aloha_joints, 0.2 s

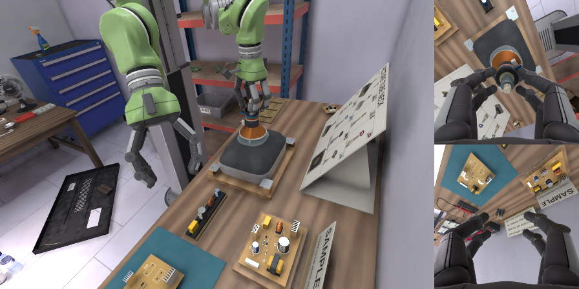R joints 36 -6 43 95 44 -124 -46, 486 -493 289, 43 -31 -85, 59 81 0, 60, tips 18 -38 147, 18 38 147, -18 38 147, -18 -38 147. L joints -42 2 83 17 47 -128 61, 438 -126 232, -1 0 -100, -89 45 1, 35, tips 19 26 146, 18 -25 147, -18 -25 146, -18 25 146. Torso joints 775. Base. Camera 759 -658 557, -55 59 -59, 79 60 -13
[-0.731, 0.027, 1.457, 0.300, 0.812, -2.243, 1.073, 0.28, 0.019, 0.026, 0.146, 0.018, -0.025, 0.147, -0.018, -0.025, 0.146, -0.018, 0.025, 0.146, 0.629, -0.097, 0.755, 1.653, 0.759, -2.172, -0.809, 0.47, 0.018, -0.038, 0.147, 0.018, 0.038, 0.147, -0.018, 0.038, 0.147, -0.018, -0.038, 0.147, 0.775, 0.000, 0.000, 0.000]

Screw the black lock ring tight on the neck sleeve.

[-0.733, 0.027, 1.462, 0.295, 0.810, -2.247, 1.574, 0.28, 0.018, 0.026, 0.147, 0.018, -0.025, 0.147, -0.018, -0.026, 0.146, -0.018, 0.026, 0.146, 0.629, -0.096, 0.758, 1.652, 0.762, -2.175, -0.807, 0.47, 0.018, -0.038, 0.147, 0.018, 0.037, 0.147, -0.018, 0.038, 0.147, -0.018, -0.038, 0.147, 0.774, 0.000, 0.000, 0.000]
